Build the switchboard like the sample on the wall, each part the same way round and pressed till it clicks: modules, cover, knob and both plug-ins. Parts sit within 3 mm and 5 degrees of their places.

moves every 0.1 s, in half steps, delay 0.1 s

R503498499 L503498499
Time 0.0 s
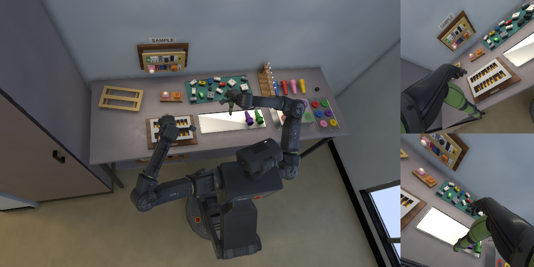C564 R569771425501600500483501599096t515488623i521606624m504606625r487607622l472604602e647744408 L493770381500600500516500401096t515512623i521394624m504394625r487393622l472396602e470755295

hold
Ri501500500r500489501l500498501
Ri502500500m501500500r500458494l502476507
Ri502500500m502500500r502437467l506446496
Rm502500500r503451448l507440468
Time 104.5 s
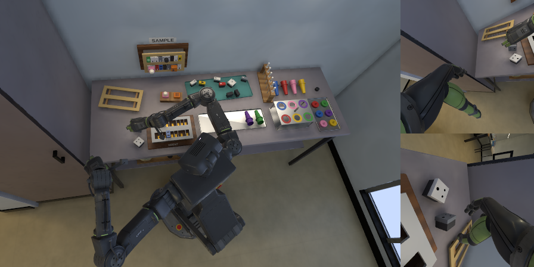C564 R440823413471574560411502455058t515510624i523583626m506583625r490540566l478539560e540776439 L421770328501600500563499422096t515512623i521394624m504394625r487393622l472396602e444755241

R491496491523568508500
R492504494524566506500
R494516495521556502500e420542433
R497530496514540498500e443562450
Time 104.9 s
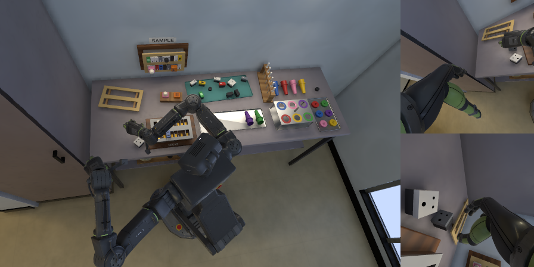C564 R439822412501561579400500501058t515510624i523583626m506583625r490540566l478539560e521776426 L421770327501600500563500422096t515512623i521394624m504394625r487393622l472396602e444755241

R502530501508524497500e464548465
R504514502504510500500e482520482
Re496506495
hold
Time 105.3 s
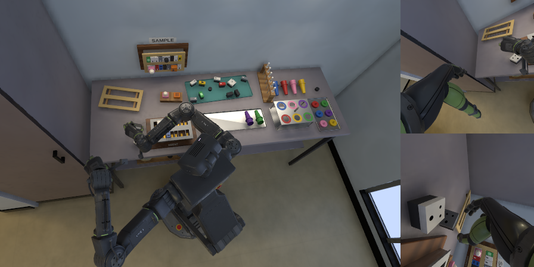C564 R439827412513557581401500516058t515510624i523583626m506583625r490540566l479539560e513785419 L421770328501600500563499422096t515512623i521394624m504394625r487393622l472396602e445755241

hold
hold
hold
R504510505503500499500
R506522505503498499500e500524504
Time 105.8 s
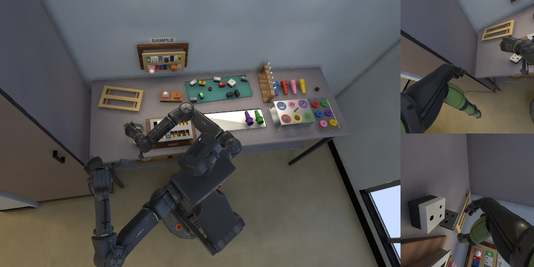C564 R439827411513557581401500516058t515510624i523583626m506583625r490540566l479539560e513785419 L421770327501600500563500422096t515512623i521394624m504394625r487393622l472396602e445755241

R504530505e504542505
R504532502e504550502
R504532502e500552496
R504532502501500498500e501550494
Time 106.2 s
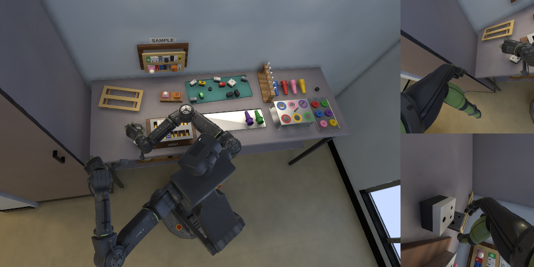C564 R440833412513556582401501515058t515510624i523583626m506583625r490540566l479539560e514793420 L421770328501600500563500422096t515512623i521394624m504394625r487393622l472396602e445755241

R504524502e503542495
R504518502e504530497
R502508501
R503502499
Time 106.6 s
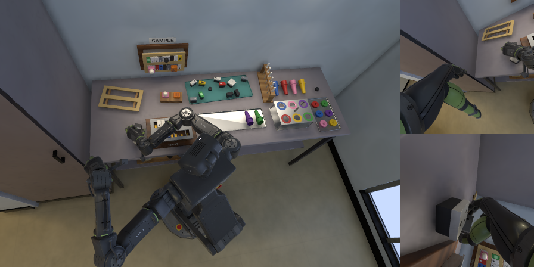C564 R440839412513556582401501515058t515510624i523583626m506583625r490540566l479539560e514802419 L421770328501600500563500422096t515512623i521394624m504394625r487393622l472396602e444755241

hold
hold
R502498501
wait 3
Rt500512500i500489500m500488500
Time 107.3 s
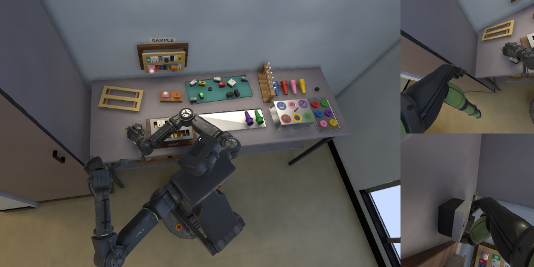C564 R440840412513556582401501515058t515510624i523583626m506583625r490540566l479539560e514802419 L421770328501600500563500422096t515512623i521394624m504394625r487393622l472396602e445755241

Re498512495
R500496500t500512500i500488500m500487500
Rt500500499i500499499m500499499
Rt501514497i499494498m500494497r500500499l500500499
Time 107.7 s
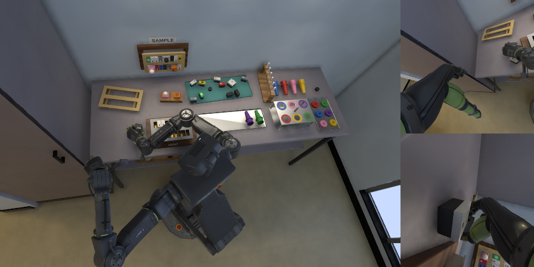C564 R440839412513556582401501515042t515516625i524574626m507573627r490540566l479539560e515804419 L421770328501600500563500422096t515512623i521394624m504394625r487393622l472396602e444755241

R503498499t502528493i499489497m499489495r500500497l501500497
Rt503535490i498484497m499484495
Ri498484496r500500497l501501497
Rt503534490i498482496m500483495r500500497l501501497
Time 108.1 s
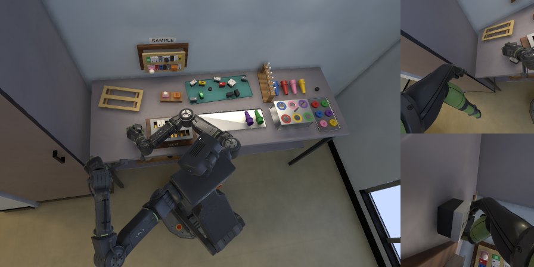C564 R440839412513556582401501515039t515519624i523574625m506573625r490540563l479539557e515804419 L421770328501600500563500422096t515512623i521394624m504394625r487393622l472396602e444755241

hold
Rr500500497l500500498
hold
Rr500501497l500500498
hold
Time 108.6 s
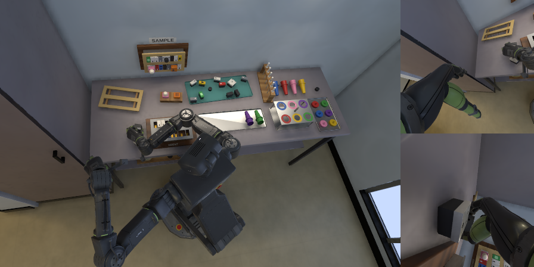C564 R440839412513556582401501515039t514519624i524573625m507572625r490540560l479540554e515804419 L421770328501600500563500422096t515512623i521394624m504394625r487393622l472396602e444755241

R503484499
R504458500t504534489r499501499l500501499
R506426501499498502500
R511398501496494503500e508440520
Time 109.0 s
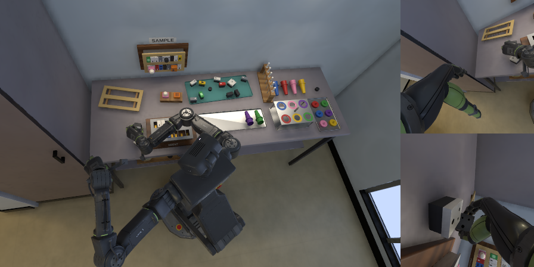C564 R440836412513556582401501514039t514519624i524573625m507572625r490541557l479540552e515802419 L421770328501600500563499422096t515512623i521394624m504394625r487393622l472396602e444755241

R527402500486484502500r500501499l500501499e529418540 Le497504501
R549436501473468500500e568442569
R564468502464456499500e598486580
R569486502461452498500
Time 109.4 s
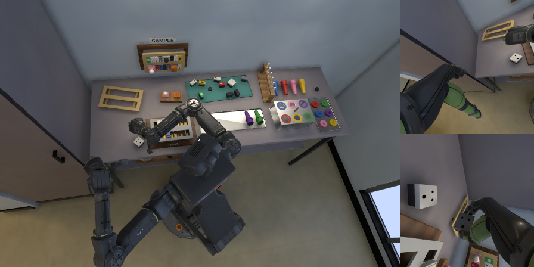C564 R445818412502564577400501501039t515519624i524574625m507573625r490542556l478542551e522789428 L421770327501600500563500422096t515512623i521394624m504394625r487393622l472396602e444755241

R566492503461452493500
R564494502463452490500
R564494502464452486500
R563496501464452482500
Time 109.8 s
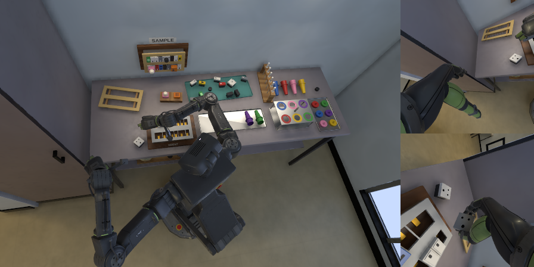C564 R460816411480585549408501461039t515519624i524574625m507573625r490542556l478542551e545792442 L421770328501600500563500422096t515512623i521394624m504394625r487393622l472396602e444756241

R562496503465452480500
R559496504467452476500
R559498504468452474500
R558498501472452472500
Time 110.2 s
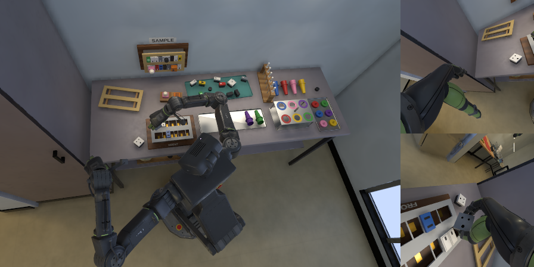C564 R473815410482596521427501431039t515519624i524574625m507573625r490542556l478542551e560795446 L421770328501600500563500422096t515512623i521394624m504394625r487393622l472396602e444756241

R558498501475452469500
R557498498477452466500
R556500497481452463500
R556500495484452462500
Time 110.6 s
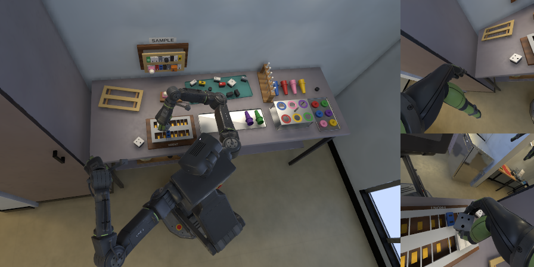C564 R484815409498600502452501412039t515519624i524574625m507573625r490542556l478542551e560796446 L421770328501600500563500422096t515512623i521394624m504394625r487393622l472396602e444756241

R556502495486452461500
R556502495492452460500e465474493
R555504495496452460500e471448496
R556510493500454462500e474444493
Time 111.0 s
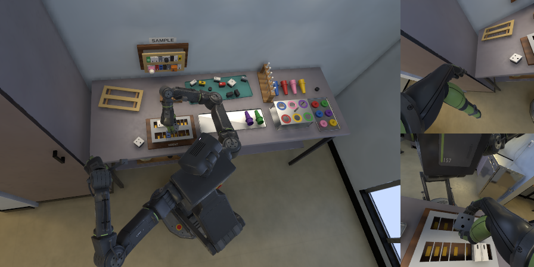C564 R498815408530595498491501400039t515519624i524574625m507573625r490542556l478542551e552794444 L421770328501600500563499422096t515512623i521394624m504394625r487393622l472396602e444756241

R547524493501462467500e483462493
R531538496502474479500e487482495
R519538498502486488500e495496497
R509518500e498494499
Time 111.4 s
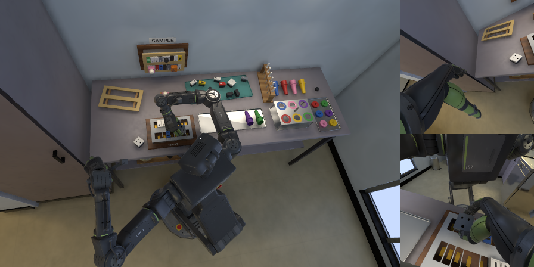C564 R507821407548587508516501401039t515519624i524574625m507573625r490542556l478542551e548786443 L421770327501600500563500422096t515512623i521394624m504394625r487393622l472396602e444756241

Re500500500
hold
hold
hold
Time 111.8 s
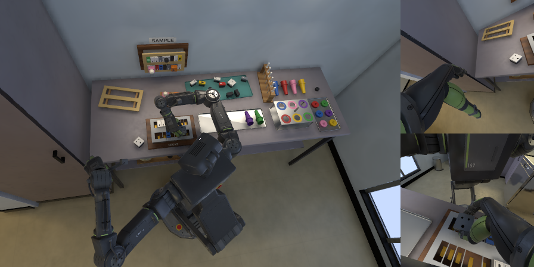C564 R508822407549587509516501401039t515519624i524574625m507573625r490542556l478542551e548785443 L421770328501600500563500422096t515512623i521394624m504394625r487393622l472396602e444756241

hold
hold
R502500501
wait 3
R502508496505500487500e481488493
R500518496509498473500e463484485
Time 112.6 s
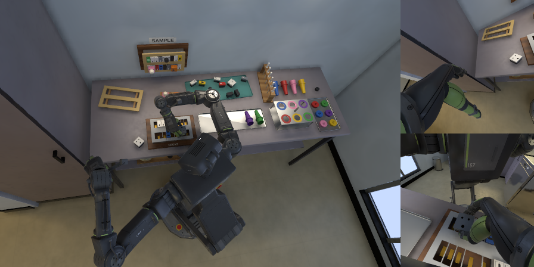C564 R508822407549587509516501401039t515519624i524574625m507573625r490542556l478542551e548785443 L421770328501600500563500422096t515512623i521394624m504394625r487393622l472396602e444756241

R499512497508498480500e472486488
Re491492495
hold
R504498500
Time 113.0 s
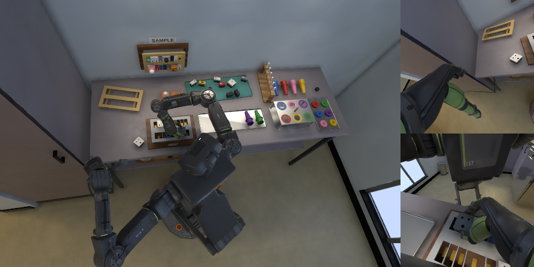C564 R507825407560579513518503402039t515519624i524574625m507573625r490542556l478542551e543783441 L420770327501600500563499422096t515512623i521394624m504394625r487393622l472396602e444756241

hold
hold
hold
hold
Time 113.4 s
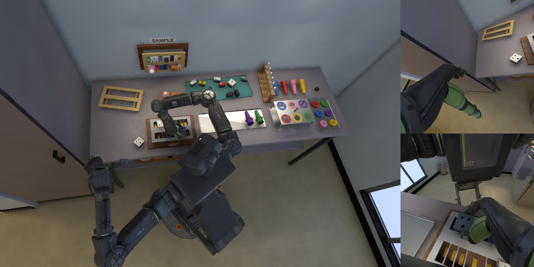C564 R508825407560579513518503402039t515519624i524574625m507573625r490542556l478542551e543783441 L421770328501600500563500422096t515512623i521394624m504394625r487393622l472396602e444756241

R505498498500502500500
R505502498t505534489r500501499
R503506499
R502510501
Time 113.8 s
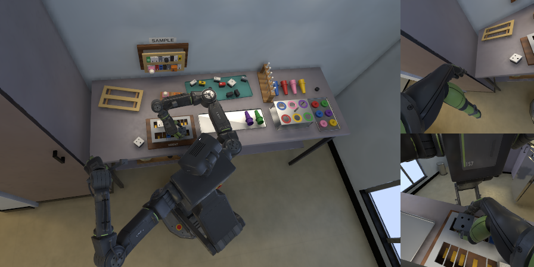C564 R508825407560579513517503401039t515519624i524574625m507573625r490543556l478542551e543783441 L421770328501600500563500422096t515512623i521394624m504394625r487393622l472396602e444756241

R502510501
R503510499
R504512500
R504510500
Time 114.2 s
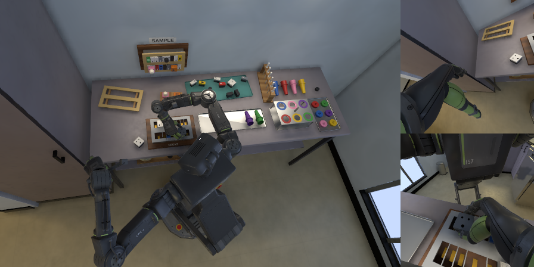C564 R508827407560579513517503401039t516519624i524574625m507572625r490543556l478542551e543784441 L421770327501600500563499422096t515512623i521394624m504394625r487393622l472396602e444756241

hold
hold
hold
Rt501520496i499490498m499491497
Rt500502500i500499500m500499500
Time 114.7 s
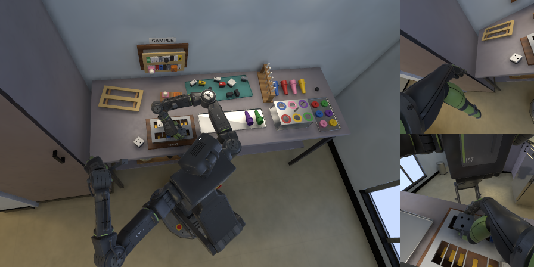C564 R508829407560579513517503401039t516519624i524574625m507572625r490543556l478542551e543785441 L421770328501600500563499422096t515512623i521394624m504394625r487393622l472396602e444756241

Rt500498500i500502500m500502500
Rt501497500i500504500m500504500
Rt501492500i500509500m500509500r500499502l500499501
Rt500493500i500507500m500509500r500498504l500499504
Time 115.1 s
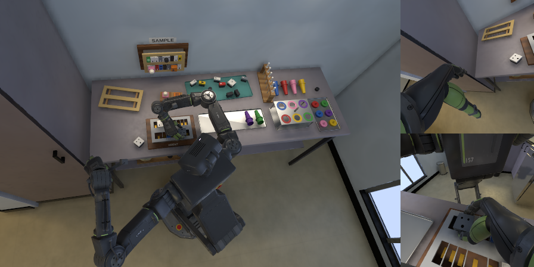C564 R508829407560579513517503401045t516516624i524576625m507575625r490543556l478542551e543785441 L421770328501600500563500422096t515512623i521394624m504394625r487393622l472396602e444756241

Rt499497500i500503500m500508500r500497504l500499503
Rm500505500r500500505l501499505
Rt499502500r500500503
Rm499502500r500500502l500500503
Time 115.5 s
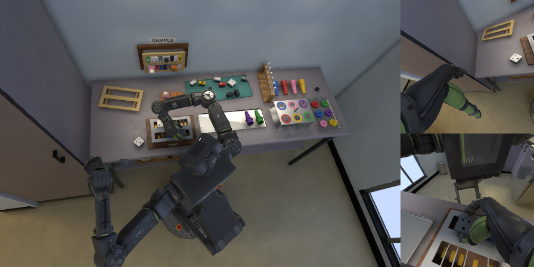C564 R508829407560579513517503401058t515510624i524582626m507584625r490540560l478540555e543785441 L421770328501600500563500422096t515512623i521394624m504394625r487393622l472396602e444756241

R502492501m499501500r500500502l500500502
R503480499m499500500r500500502
R503472499m500498500r500500502
R503472499m500497500r500500502l501500501
